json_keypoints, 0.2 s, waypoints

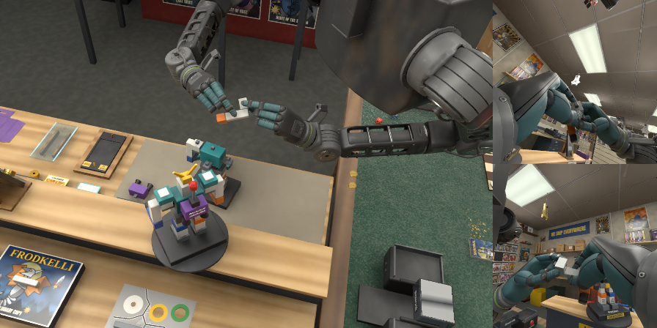R 329 -54 321, -31 86 -39, 40 50 77, 4, tips 15 34 124, 15 61 125, 7 45 63, -10 43 56. L 291 -51 331, 70 -71 8, -41 -49 -77, 6, tips 15 -36 124, 15 -69 125, 6 -44 67, -10 -40 59. Base. Camera 671 592 979, -34 -57 -75, -89 46 6
{"right": {"points": [366.3, -158.0, 368.4, 323.8, -60.4, 311.7, 333.5, -48.3, 330.4], "thumb": [14.9, 34.0, 124.2], "index": [15.4, 61.4, 125.1], "middle": [6.6, 45.3, 62.9], "ring": [-10.0, 42.9, 55.7]}, "left": {"points": [207.3, 34.6, 320.8, 285.8, -57.0, 321.1, 296.4, -44.3, 340.7], "thumb": [14.8, -35.9, 124.3], "index": [15.0, -69.4, 125.4], "middle": [6.3, -43.7, 67.4], "ring": [-9.6, -40.3, 58.7]}, "base": [0.0, 0.0, 0.000]}

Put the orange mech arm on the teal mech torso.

{"right": {"points": [366.4, -158.0, 368.6, 324.7, -59.3, 313.5, 332.7, -49.4, 328.9], "thumb": [15.0, 34.5, 123.7], "index": [15.4, 60.5, 124.7], "middle": [6.6, 44.5, 63.5], "ring": [-9.9, 42.1, 56.4]}, "left": {"points": [207.2, 34.6, 320.7, 286.9, -55.6, 323.1, 295.1, -45.7, 338.4], "thumb": [16.9, -52.4, 118.6], "index": [17.1, -53.1, 121.2], "middle": [6.3, -43.7, 65.3], "ring": [-9.6, -41.1, 56.7]}}
